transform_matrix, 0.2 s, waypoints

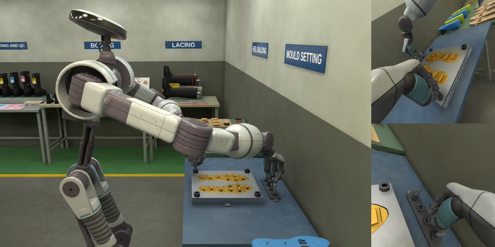R 835 -25 888, -1 0 -100, 82 57 0, 1, tips 22 46 153, 33 65 154, 9 70 154. L 462 126 910, 8 0 -100, -82 57 -7, 1, tips 22 -47 153, 34 -65 154, 9 -70 154. Base. Camera 439 -1426 1547, -2 97 -26, 100 1 -1
right matrix: -0.569 0.822 -0.006 0.835 0.822 0.569 0.004 -0.025 0.007 -0.003 -1.000 0.888; gripper: 0.001; thumb: 0.022 0.046 0.153; index: 0.033 0.065 0.154; middle: 0.009 0.070 0.154
left matrix: -0.563 -0.822 0.084 0.462 -0.825 0.565 0.003 0.126 -0.050 -0.068 -0.996 0.910; gripper: 0.001; thumb: 0.022 -0.047 0.153; index: 0.034 -0.065 0.154; middle: 0.009 -0.070 0.154
base: 0.000 0.000 0.000

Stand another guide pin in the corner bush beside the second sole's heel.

right matrix: -0.569 0.822 -0.006 0.831 0.822 0.569 0.004 -0.026 0.007 -0.003 -1.000 0.913; gripper: 0.000; thumb: 0.023 0.055 0.150; index: 0.032 0.061 0.153; middle: 0.008 0.063 0.152
left matrix: -0.563 -0.822 0.085 0.462 -0.825 0.566 0.003 0.126 -0.051 -0.068 -0.996 0.910; gripper: 0.002; thumb: 0.022 -0.046 0.152; index: 0.034 -0.066 0.154; middle: 0.009 -0.071 0.154
